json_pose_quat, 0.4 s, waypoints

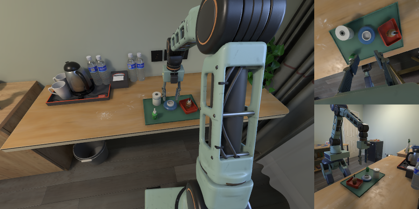R 535 21 152, 0 0 -100, 0 -100 0, 56. Camera 0 130 649, 69 -4 -72, -6 -100 0
{"arm": {"position": [0.535, 0.021, 0.152], "rotation": [0.000, 1.000, 0.000, 0.000], "gripper": 0.056}}

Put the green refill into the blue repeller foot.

{"arm": {"position": [0.504, 0.112, 0.127], "rotation": [-0.002, 1.000, 0.001, -0.002]}}
